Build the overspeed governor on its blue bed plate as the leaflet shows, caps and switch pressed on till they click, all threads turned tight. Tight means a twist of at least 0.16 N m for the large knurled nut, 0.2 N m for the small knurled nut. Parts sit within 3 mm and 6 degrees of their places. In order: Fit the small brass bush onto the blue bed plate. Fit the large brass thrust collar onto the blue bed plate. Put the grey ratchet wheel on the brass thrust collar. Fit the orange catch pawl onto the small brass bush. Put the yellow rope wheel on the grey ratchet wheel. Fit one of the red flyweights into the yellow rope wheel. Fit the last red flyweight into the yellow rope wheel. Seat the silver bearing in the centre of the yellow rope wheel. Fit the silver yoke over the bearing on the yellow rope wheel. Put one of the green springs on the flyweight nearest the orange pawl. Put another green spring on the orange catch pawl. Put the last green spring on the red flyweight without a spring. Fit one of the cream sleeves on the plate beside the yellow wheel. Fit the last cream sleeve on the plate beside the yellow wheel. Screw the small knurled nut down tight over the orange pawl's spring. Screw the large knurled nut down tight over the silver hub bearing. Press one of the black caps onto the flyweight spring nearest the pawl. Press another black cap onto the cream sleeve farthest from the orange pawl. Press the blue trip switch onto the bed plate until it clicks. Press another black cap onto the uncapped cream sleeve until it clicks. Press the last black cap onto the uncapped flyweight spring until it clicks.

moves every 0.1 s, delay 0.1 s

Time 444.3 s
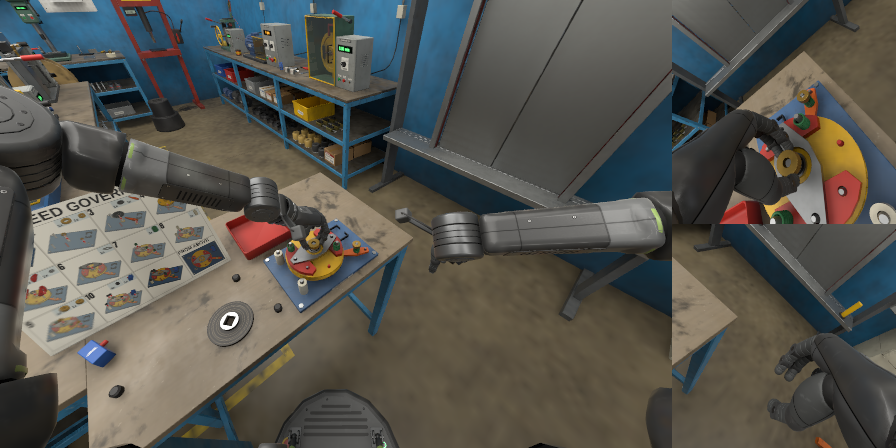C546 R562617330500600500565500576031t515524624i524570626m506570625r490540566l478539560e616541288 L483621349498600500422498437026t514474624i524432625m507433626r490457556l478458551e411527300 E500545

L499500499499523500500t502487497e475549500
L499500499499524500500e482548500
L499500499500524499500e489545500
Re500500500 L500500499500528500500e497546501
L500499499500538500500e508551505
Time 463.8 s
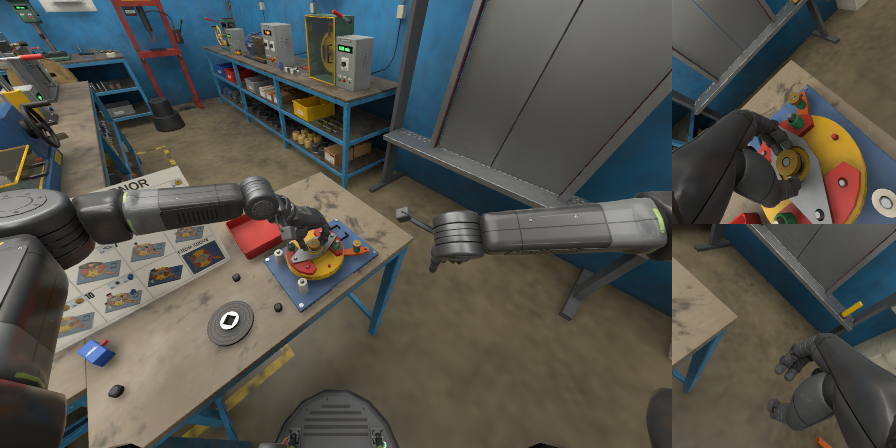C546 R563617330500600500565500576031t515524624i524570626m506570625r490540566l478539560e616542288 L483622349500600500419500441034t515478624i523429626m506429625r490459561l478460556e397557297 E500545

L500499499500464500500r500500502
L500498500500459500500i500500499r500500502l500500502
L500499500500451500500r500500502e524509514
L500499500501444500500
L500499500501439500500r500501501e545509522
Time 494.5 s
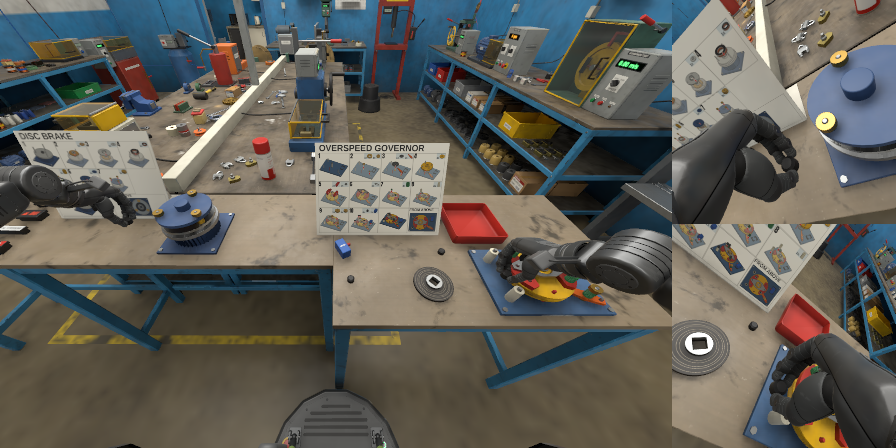C546 R604613323500600500499500600013t514532624i525559626m506560625r490542557l478542551e639557229 L350609360500600501520501402013t515469624i524441626m506441625r490459557l478459551e369556260 E500545

R564494505500499500500 L557469496499507500500r500498499
R569499505500499500500e499501494 L566483496500507500500e498493495
R567501506e500501499 L568494495500507500500e500495499
R566502505e501500505 L570499496500508499500e501496504
R555507504e501499508 L570500496499508499500
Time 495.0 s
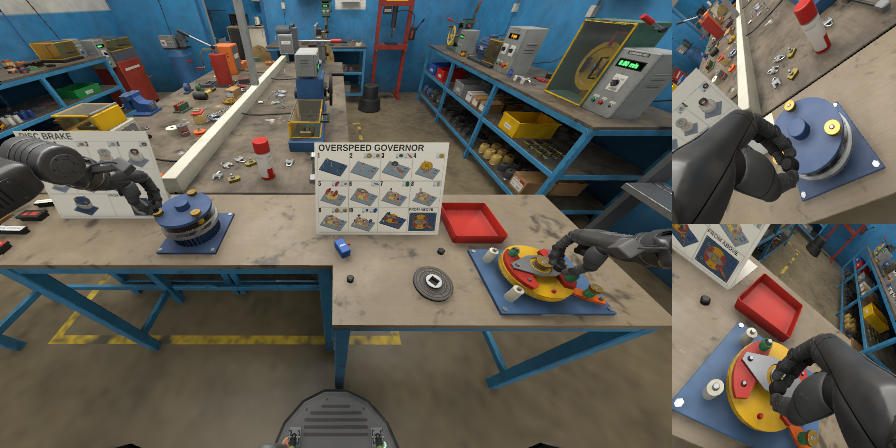C546 R639611326499600500499500600013t514532624i525559626m506560625r490542556l478542551e638558225 L383598359500600501506501400013t515469625i524442626m506442625r490457556l478458551e368552258 E500545

R540513503 L569500495499508499500
R523514502 L568503495499508500500
L568508495500507500500
L561518496500506499500
R498499500 L551534496500506499500
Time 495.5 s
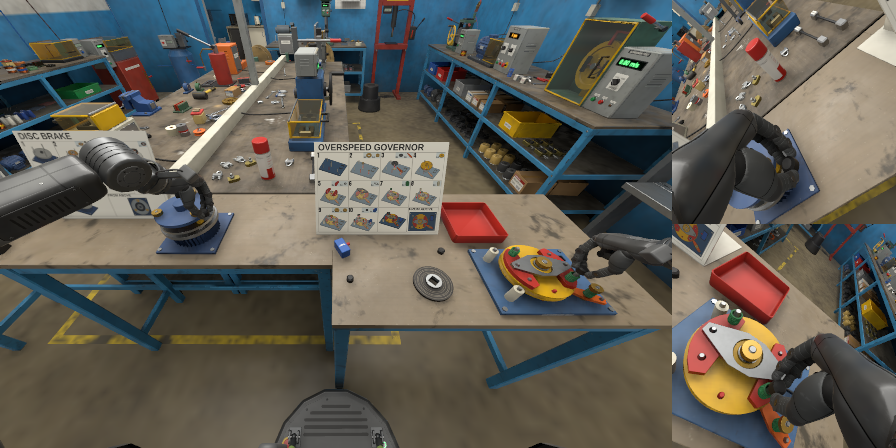C546 R650616327500600500498500600013t514532624i525559626m506560625r490542556l478542551e638558227 L415600357499600501495501400013t515469625i524442626m506442625r490457556l478458551e370552264 E500545

R499499500 L535543497
L519542498500503500500e507510512
L506530500
L500514500500501499500
hold
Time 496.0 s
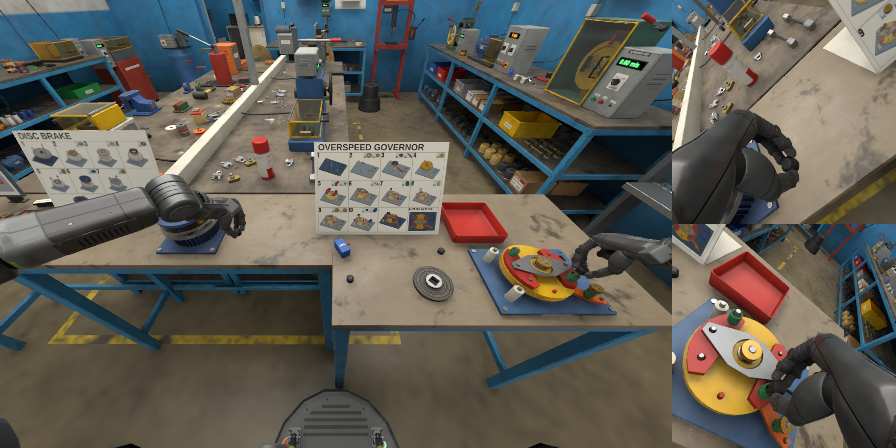C546 R650616327500600500498500600013t514532624i525559626m506560625r490542556l478542551e638558227 L428618356500600500489500401013t515469625i524442626m506442625r490457556l478458551e374557272 E500545

Rt503513496
hold
hold
hold
R498498500
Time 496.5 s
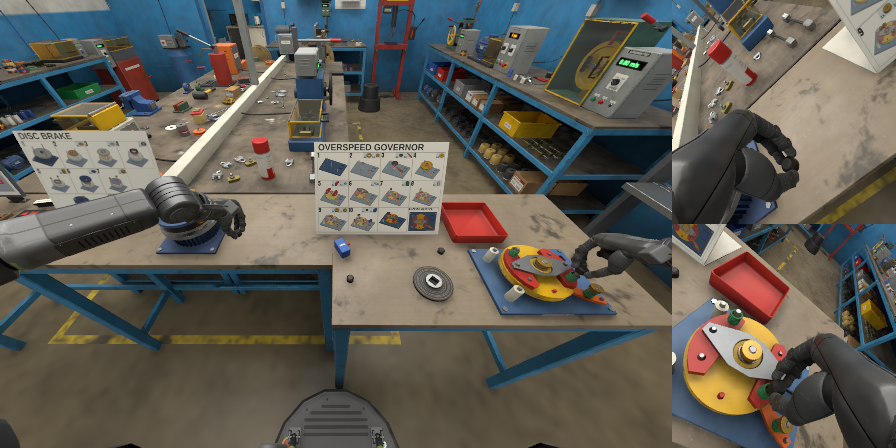C546 R650616327500600500498500600013t515532624i525560626m506559625r490542556l478542551e638558227 L428618356500600500489500401013t515469625i524442626m506442625r490457556l478458551e374557272 E500545

L498500500
hold
hold
hold
R498499499502500498500
R498500499503500497500 Lt501485495i498511496m501504498
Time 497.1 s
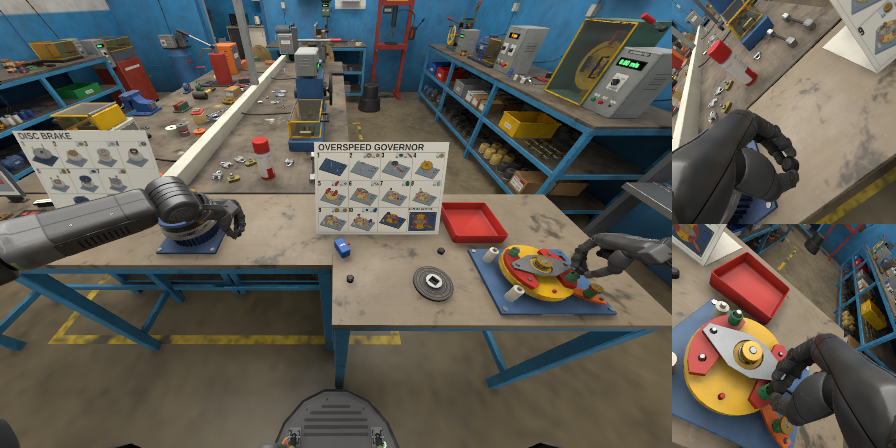C546 R650615327500600500498500600013t515532624i525560626m506559625r490542556l478542551e638558227 L428618356500600500489500401013t515469625i524442626m506442625r490457556l478458551e374557272 E500545

R499500498503500496500
R499500498503500496500
R499501499
R499502500501500499500
R499504500
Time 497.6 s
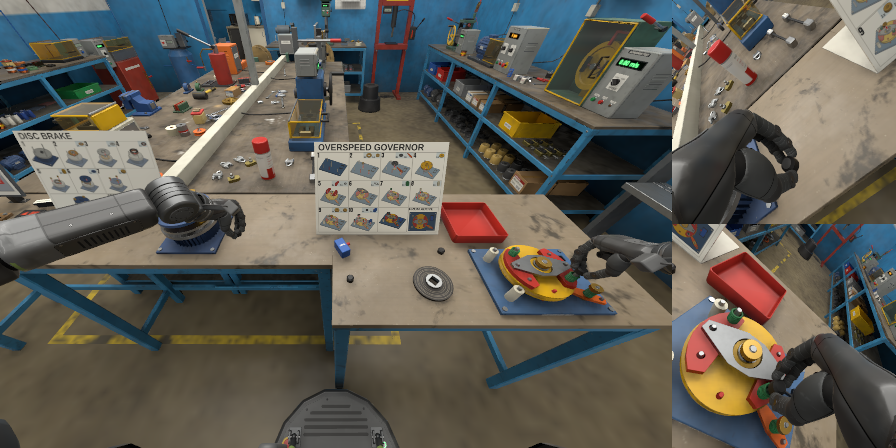C546 R650616327506600505498495600013t515532624i525560626m506559625r490542556l478542551e638558224 L428618356500600500489500401013t514469624i525442626m507441625r490457556l478458551e374557272 E500545

R499505500t501513496 Lt503485496i497511496m499506498
R499505500
R499503500
R499501500
hold
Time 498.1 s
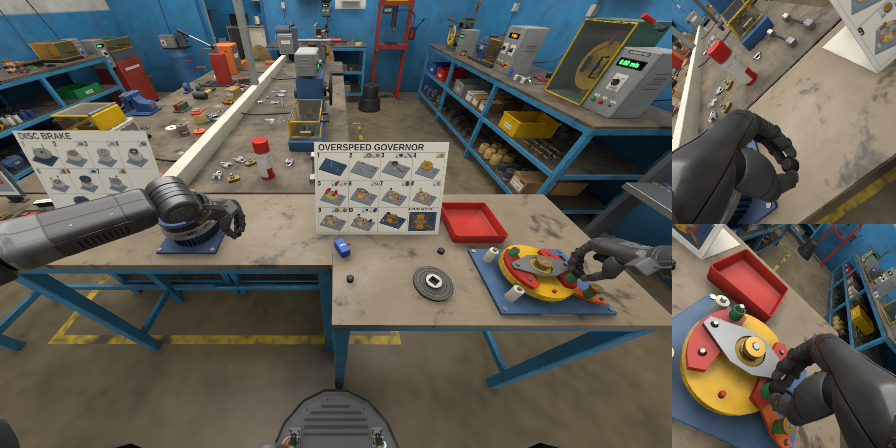C546 R650619327506600505498495600012t515532624i525560626m506559625r490542556l478542551e638558225 L428618356500600500489500401013t514470624i524442626m506441626r490457556l478458551e374557272 E500545

hold
R499504500i497491496
R499507500
R499509499 Lt504485496
R499511499i499493498
R499511499
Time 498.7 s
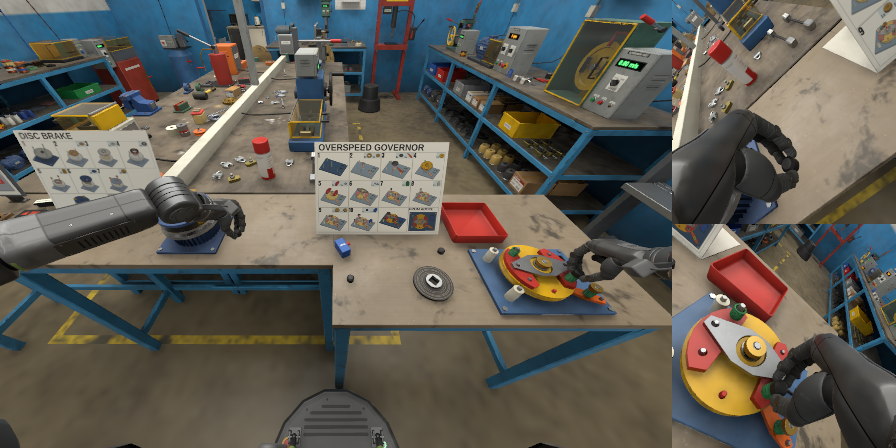C546 R650620327506600506498494600013t514531624i523558625m506559625r490542556l478542551e639558225 L428618357501600500489500401013t515470624i524442626m506442626r490457556l478458551e374557273 E500545

R499508499
R499502499
R499497499
R499494500
R499493500
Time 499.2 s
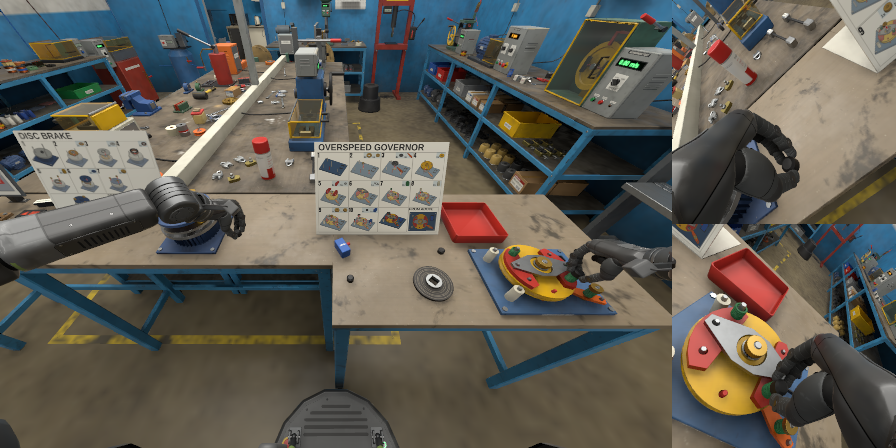C546 R650620327506600505498495600012t515531624i524559625m506559625r490542556l478542551e638558225 L428618356500600500489500401013t516470625i524442626m506442625r490457556l478458551e374557272 E500545

R499493500
hold
L498499499
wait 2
R500495499t501507499i499496499m500497499
Rt499500500i500499500m500499500
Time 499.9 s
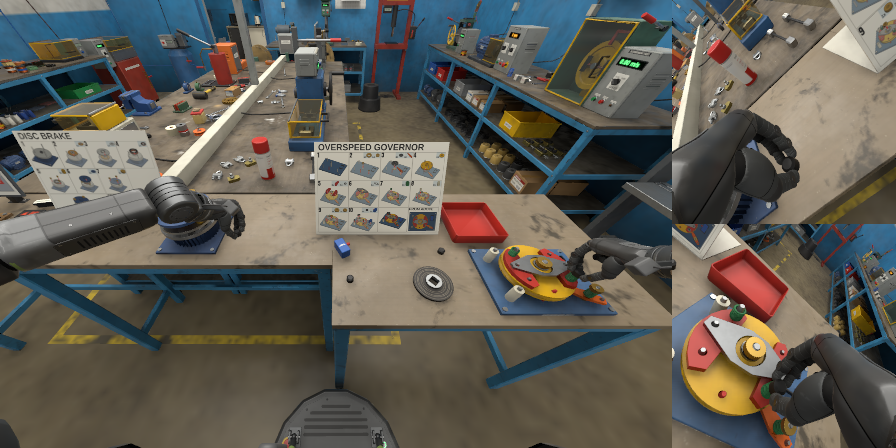C546 R650619327506600505498495600013t515531624i525560626m506559625r490542556l478542551e638558224 L427618356500600500489500401013t516470625i524442626m506442625r490457556l478458551e374557272 E500545

R499495499t500499500i500501500m500501500
R499495499t500499499i500501499m500502499
R498493499t500499499i500502499m500503499
R498489499t500501500i500499500m500499500
R494485501t500495500i500507500m500506500r500499502l500499502 Lt502485495m500504498
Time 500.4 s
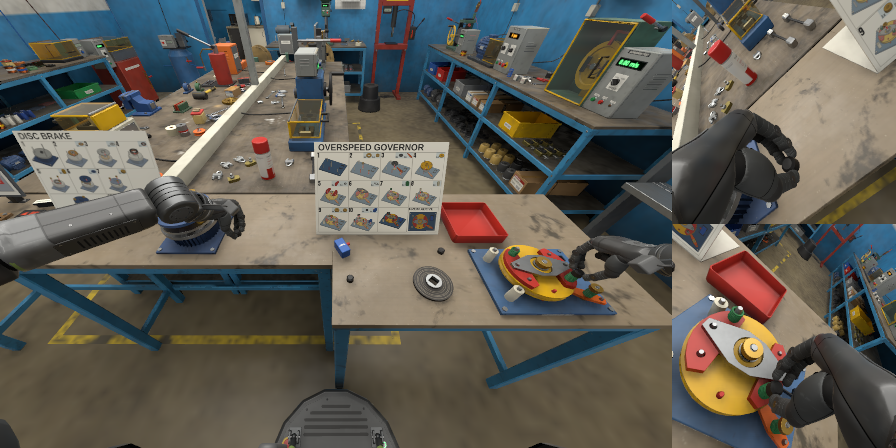C546 R650617327506600505498495600017t515530624i525561625m506561625r490542556l478542551e638558224 L427618356500600500489500401013t516470625i524442626m506442625r490457556l478458551e374557272 E500545

R487484503500499500500t500490500i499511500m500511500r500499504l500499503
R477488505t500485500i499516500m500517500r501497505l501497504
R468494507500498500500t500483500i499517500m500517500r500499506l501499505
R459499510499497500500t500484500i500516500m500516500e500501508
R453501512499496500500t500490500r500501503l500500503
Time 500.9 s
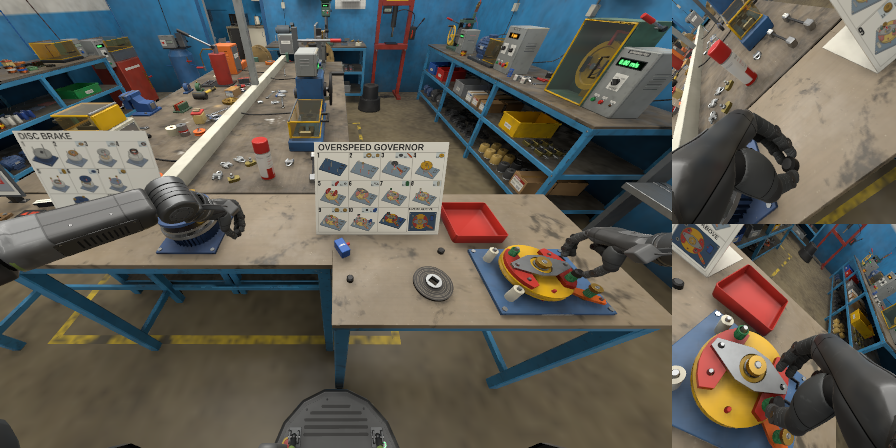C546 R642611328505600505497495600048t515515624i524578626m506578625r490540562l479539555e638558224 L427618356500600500489500401013t515470624i524442626m506442625r490457556l478458551e374557272 E500545

R447502514500496500500i500505500r500500502
R443505514500496501500r500500502l500500502
R437504515499494501500
R434504516499493501500
R432504517499493501500
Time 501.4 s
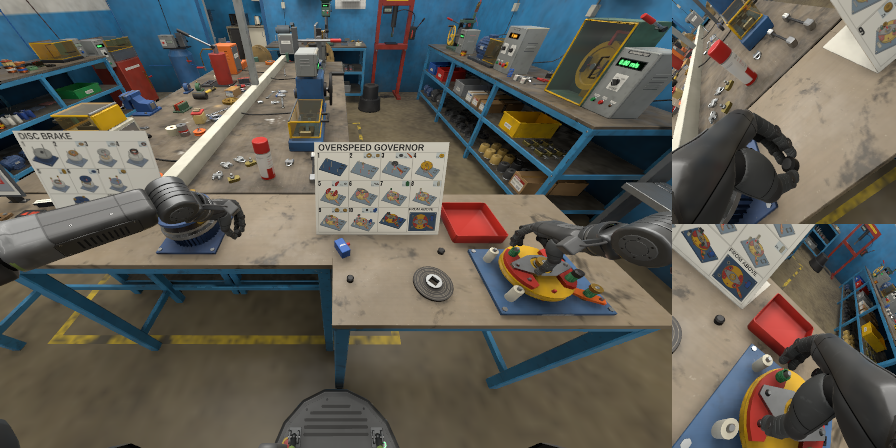C546 R615613335505600505489496599068t515505624i524588625m507588625r490540566l478539559e639556234 L427618356500600500489500401013t515470624i524442626m506442625r490457556l478458551e374557272 E500545

R433505516499493501500
R432505516499493501500e491492550
R432505516499493501500e486490553
R432505516499492501500e482491556
R433505516500492501500e477496556
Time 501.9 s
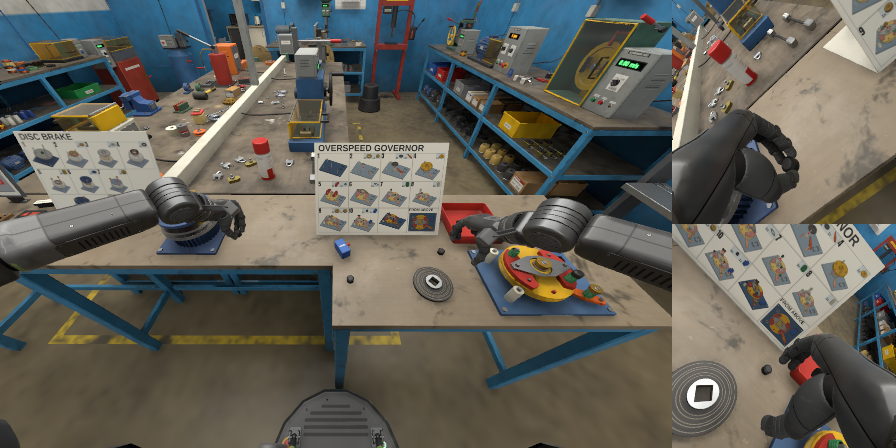C546 R581617343503600503477498597068t515505624i524588625m507588625r490540566l478540559e635552258 L427619356500600500489500401013t515470624i524442626m506442625r490457556l478458551e374557272 E500545

R433504516500492501500e472497555
R433504516499493501500e468498554
R434505516499493501500e464501551
R433503516500493501500e460501548
R432504515500493501500e455504546
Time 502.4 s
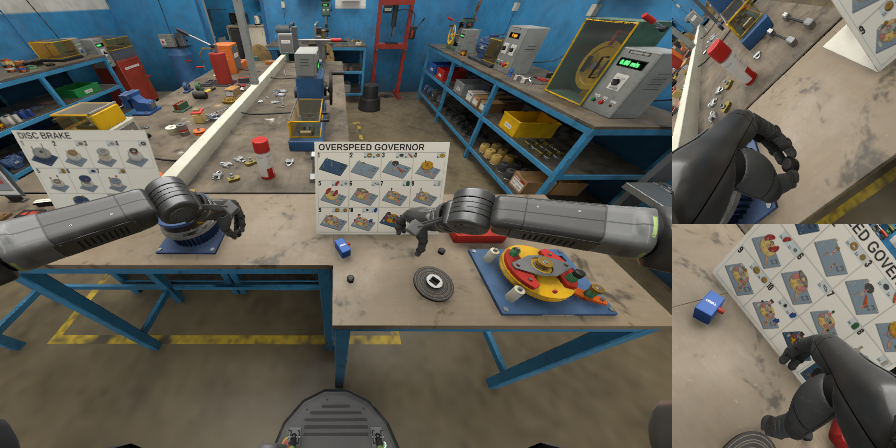C546 R547619350501600501464499593068t515505624i524588625m507588625r490540566l478540559e620550286 L428618356501600500489500401013t515470624i524442626m506442625r490457556l478458551e374557272 E500545

R433504515500494501500e450505543
R435506515499495501500e447505538
R438508515500496500500e446507533
R451513511500497500500e457511523
R467517507501498501500e470514514
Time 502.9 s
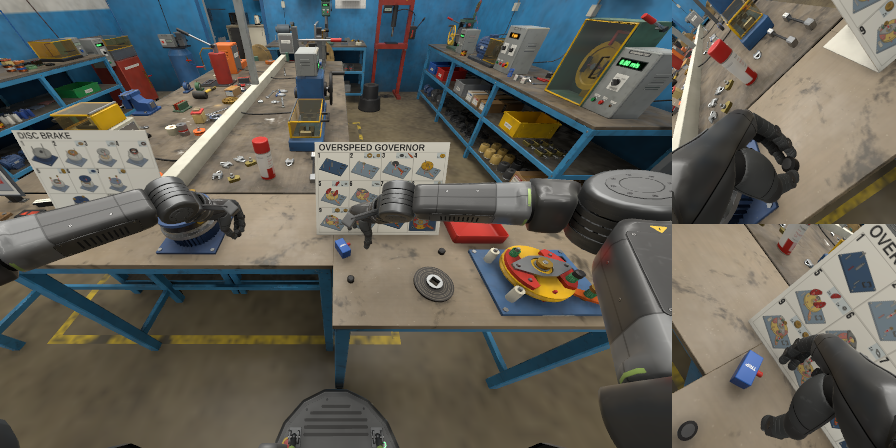C546 R513623358501600500455501589068t515505624i524588625m507588625r490540566l478540559e594552306 L428618356501600500489500401013t515470624i524442626m506442625r490457556l478458551e375557271 E500545

R485513503
R497504501501499501500
hold
R502499499500500500500
hold
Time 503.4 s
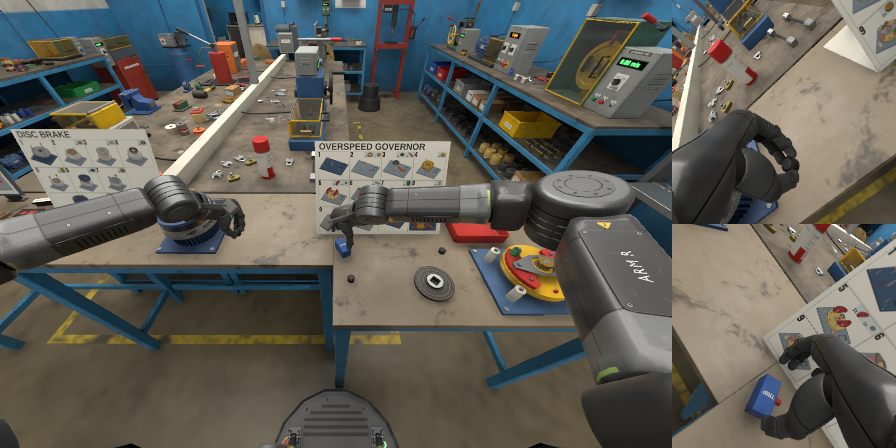C546 R504627360500600500453500588068t515505624i524588625m507588625r490540566l478540559e586556310 L428618356501600500489500401013t515470624i524442626m506442625r490457556l478458551e375557271 E500545

hold
R502507499
R503515499
R503520498500499500500
R502518499
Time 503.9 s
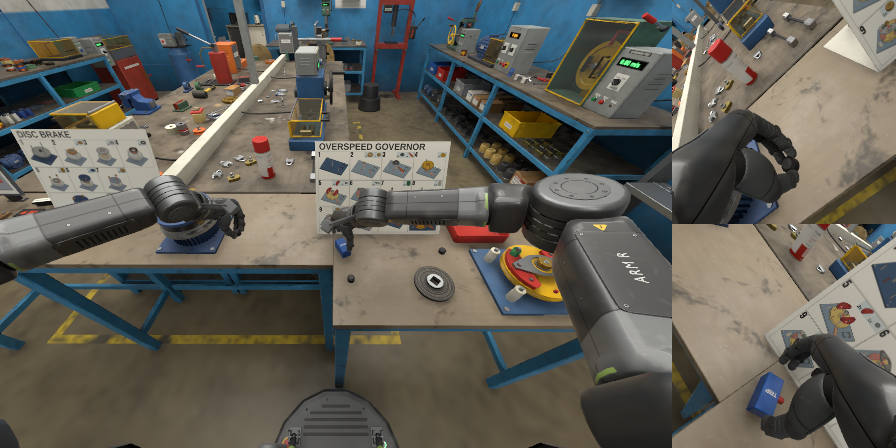C546 R504630360500600500453500588068t515505624i524588625m507588625r490540566l478540559e586557310 L428618356501600500489500401013t515470624i524442626m506442625r490457556l478458551e375557271 E500545

R502515499
R502510499t500504500i500498500m500497500
R501506499t500506500i500495500m500495500
R501503499t500506500m500495500
Rt500506500i500495500m500495500
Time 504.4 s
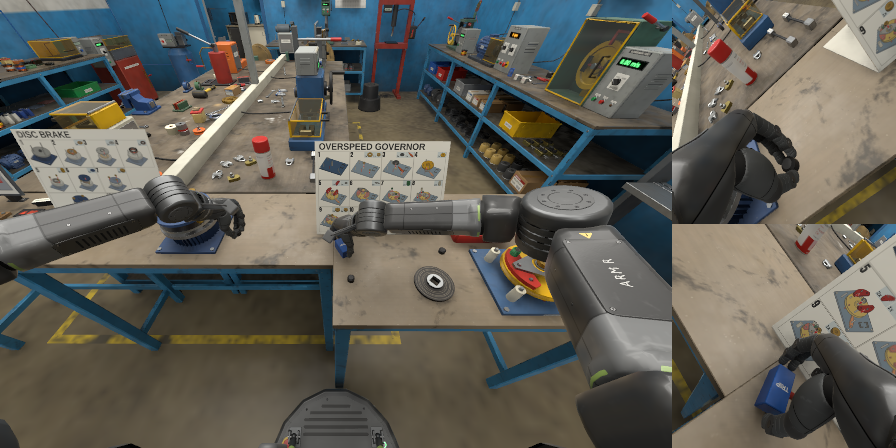C546 R504637360500600500452500588063t515508624i524586625m506586625r490540566l478540559e585562309 L428618356501600500489500401013t515470624i524442626m506442625r490457556l478458551e375557271 E500545

Rt500505500i500495500m500495500
Rt500504500i500495500m500495500
Rt500499500i499500500m499500500
Rt501515499i499494500m500494499r500500499l501500499 Lt502486497i497512496m500503499
Rt502530494i499487498m500487497r500500497l501500497
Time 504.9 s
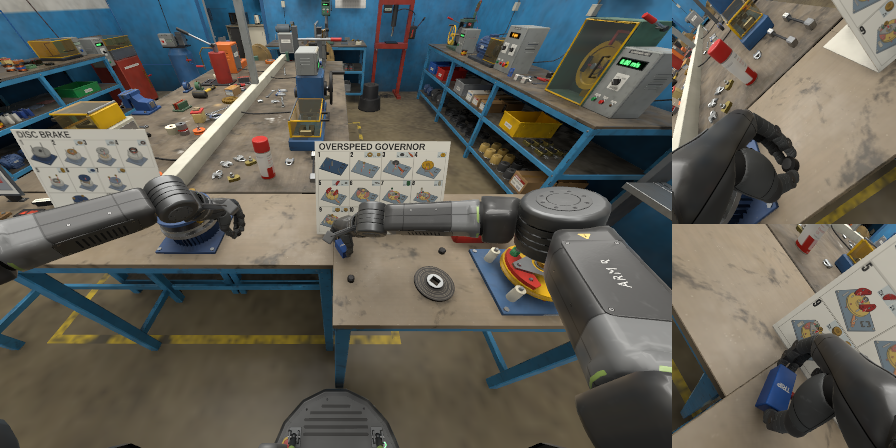C546 R504638360500600500452500588054t515512624i523581626m506581625r490540566l478540559e585562309 L428618356501600500489500401013t515470624i524442626m506442625r490457556l478458551e375557271 E500545

Rt503541488i499480496m500481494
Rt503538489r500500497
Rt503540488i498478496m499479494r500500497l500500498 Lt502485495i497511495
R501499499l500500498
Rr500500497l501501498
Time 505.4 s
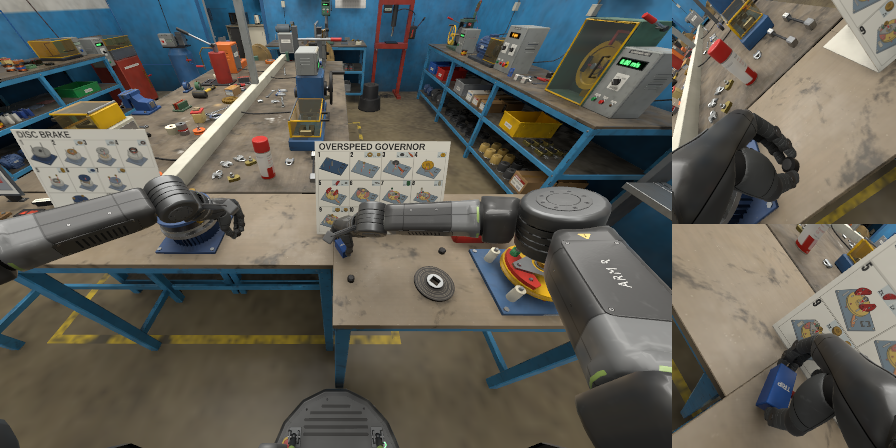C546 R504638360500600500452500588049t515515624i524580625m507580625r490540562l479540556e585562309 L428618356501600500489500401013t515470625i524443626m506441626r490457556l478458551e375557271 E500545

Rt504540487r500500497l501501498
hold
R503500498r500501497l500500498
hold
hold
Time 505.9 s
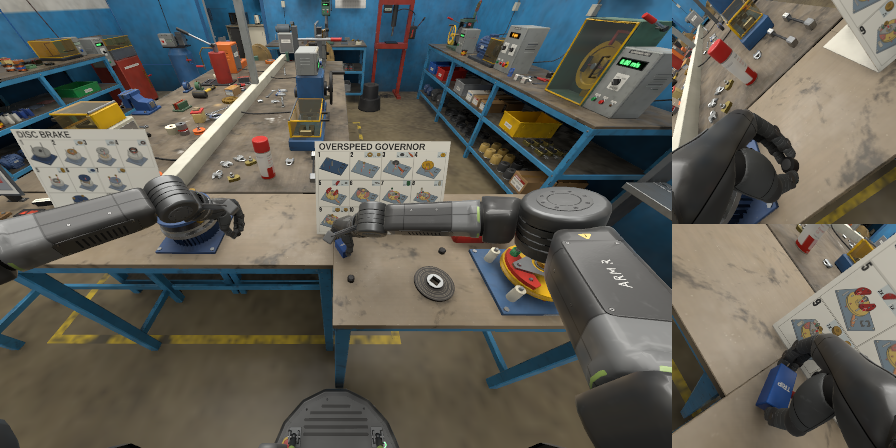C546 R505638360500600500452500588049t515515624i524580625m506580625r490541558l479541552e586562309 L428618356501600500489500401013t515470624i523442625m506441626r490457556l478458551e375557271 E500545

Rr499501499l500501499
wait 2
R501495499r500502499
R501490499
R501482499e502487500
R501477499
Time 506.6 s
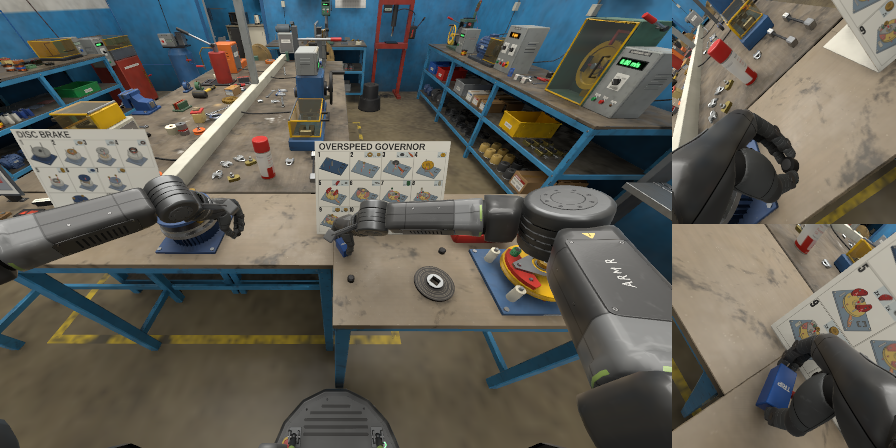C546 R505636359500600500453500588049t515515624i524580625m506580625r490543556l478542551e586562309 L428618356501600500489500401013t515470624i523442625m506441626r490457556l478458551e375557271 E500545

R500472500
R500469499
R501462499
R501458499e503475498
R501461499
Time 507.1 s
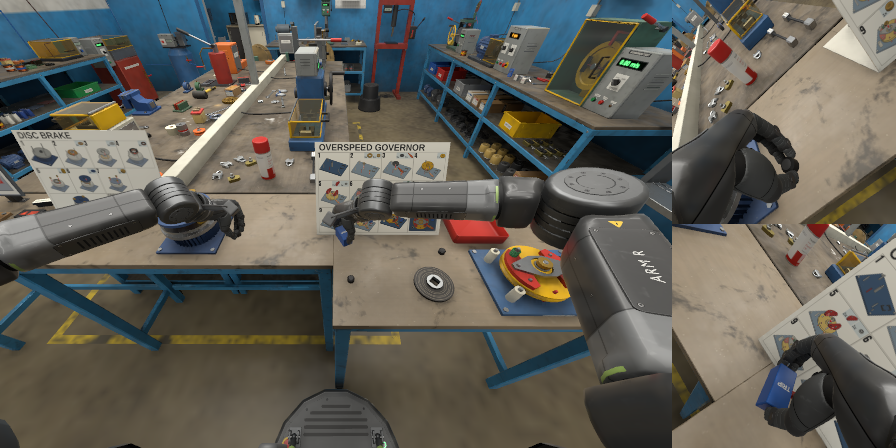C546 R505621360500600500453500588049t515515624i524580625m506580625r490543556l478542551e588554309 L428618356501600500489500401013t515470624i523442625m506441626r490457556l478458551e375557271 E500545

R501467499
R501480499
hold
hold
R501499499
hold
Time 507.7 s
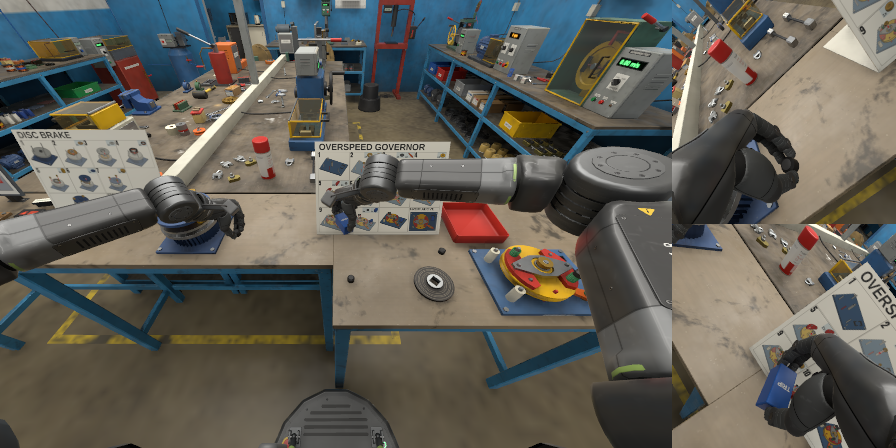C546 R505610360500600500452500588049t515515624i524580625m506580625r490543556l478542551e589546308 L428618356501600500489500401013t515470624i523442625m506441626r490457556l478458551e375557271 E500545

B500499501
B499494502
B498487504
B497479506
B496471509
B494464511
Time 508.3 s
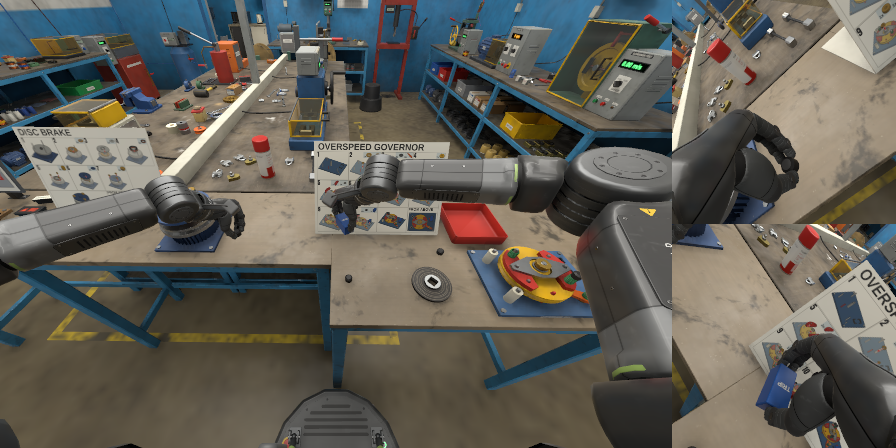C546 R506610359501600500452500588049t515515624i524580625m506580625r490543556l478542551e591546308 L429618356501600500489500401013t515470624i523442625m506441626r490457556l478458551e376557271 E500545

B494459513
B493453515
B493447518
B492443519
B491437520
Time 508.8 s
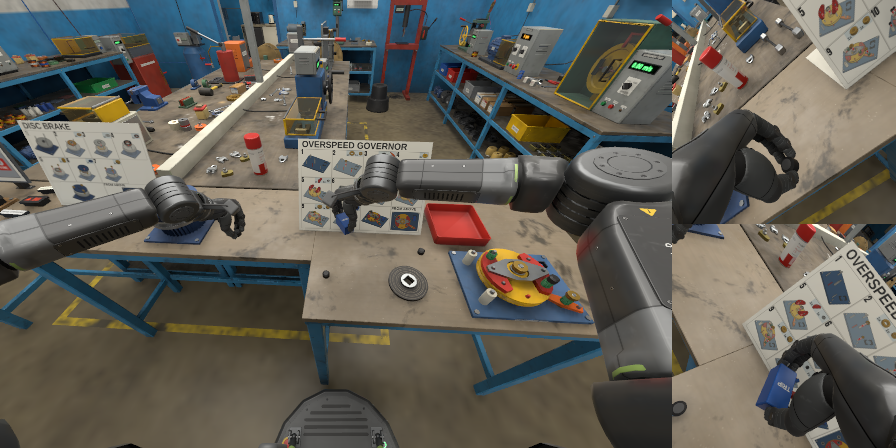C546 R505610360500600500453500588049t515515624i524580625m506580625r490543556l478542551e590546308 L428618356501600500489500401013t515470624i523442625m506441626r490457556l478458551e375557272 E500545

B490434521
Lt503485496i499511496m500504498 B490432522
B490429523
B490428523
B490426523
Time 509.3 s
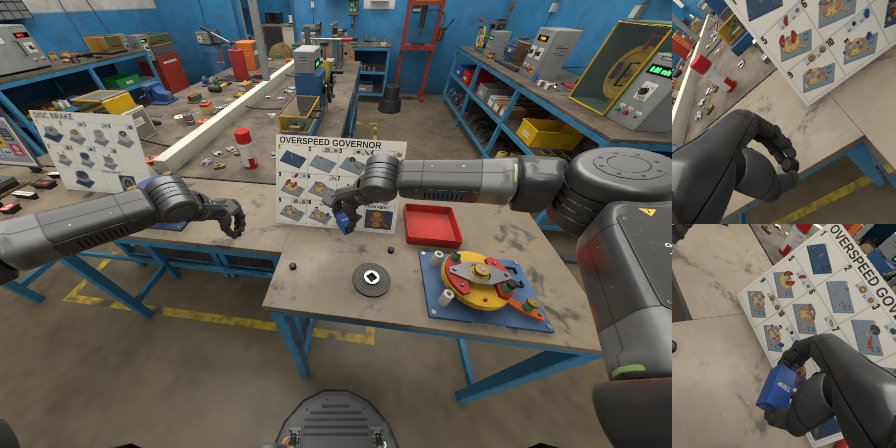C546 R505610360500600500453500588049t515515624i524580625m506580625r490543556l478542551e589546308 L428618356501600500489500401013t515470624i524443625m506442625r490457556l478458551e375557272 E500545

B491428523
B491428523
B490429523
B490431522
B491435521
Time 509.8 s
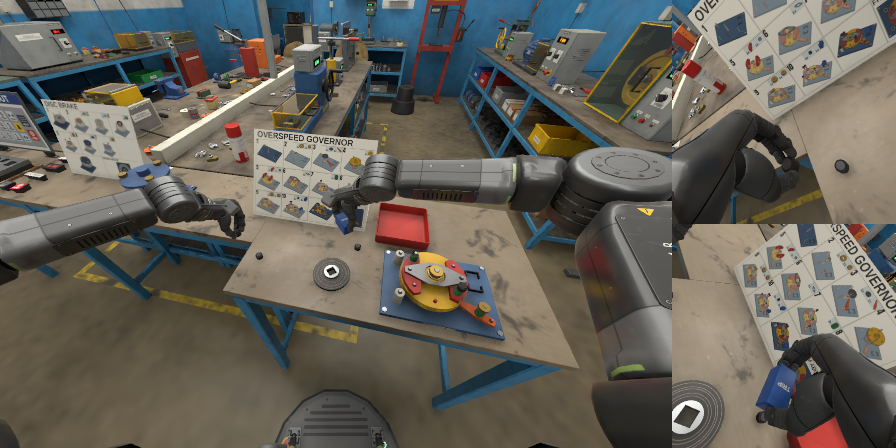C546 R505610360500600500452500588049t515515624i524580625m506580625r490543556l478542551e589546308 L428618356501600500489500401013t515470624i525443625m507442625r490457556l478458551e375557271 E500545

B491438520
B492444518
B492447517
B493452515
B494460513
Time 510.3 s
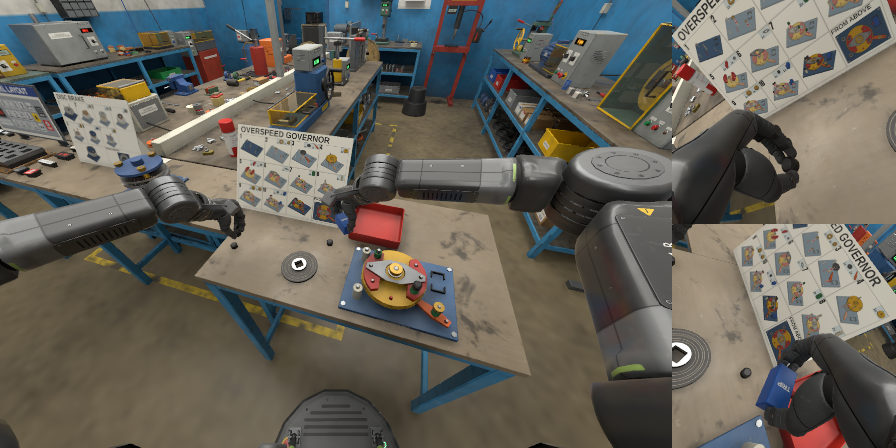C546 R505610360500600500452500588049t515515624i524580625m506580625r490543556l478542551e588546308 L428618356501600500489500401013t515470624i525443625m507442625r490457556l478458551e374557272 E500545

B495466511
B496473509
Lt504485496i497511496 B497480506
B498487504
hold
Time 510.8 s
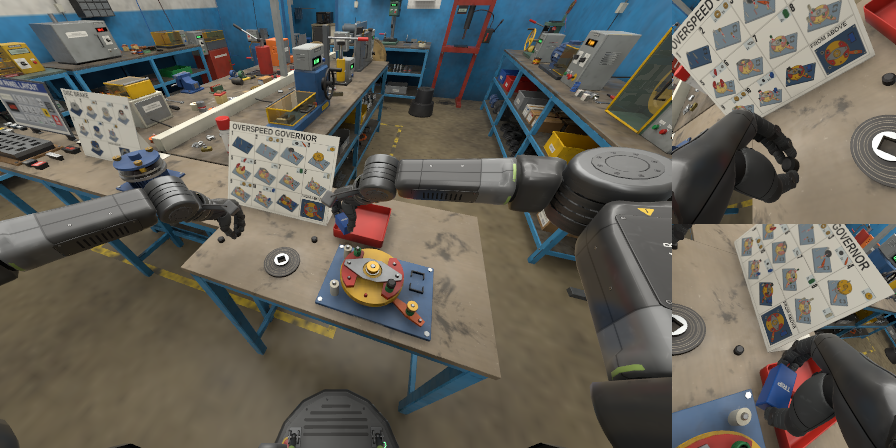C546 R505610360500600500452500588049t515515624i524580625m506580625r490543556l478542551e588546308 L427618356500600500489500401013t515470624i525443625m507442625r490457556l478458551e374557272 E500545

hold
hold
hold
hold
hold
